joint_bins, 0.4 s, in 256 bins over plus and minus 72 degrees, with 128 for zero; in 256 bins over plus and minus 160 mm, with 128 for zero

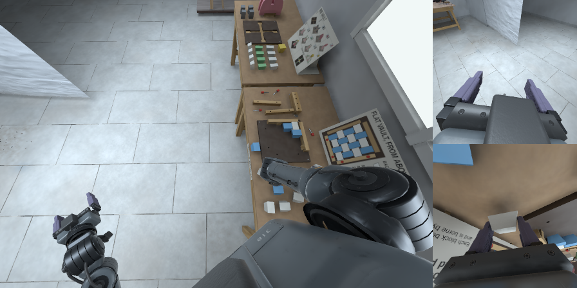R joints 25 3 138 93 -21 -70 -60, -25 -628 58, 20 -39 -90, 88 48 -1, 53. L joints -21 25 5 130 10 -50 13, 485 391 356, 86 25 -44, 20 -97 -17, 94. Torso joints 578. Base. Head -36 69. Camera 205 -33 925, 29 -21 -93, -59 -81 0

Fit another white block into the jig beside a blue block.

114 124 138 117 71 152 175 117 128 128 128 128 128 128 128 255 129 128 128 128 128 128
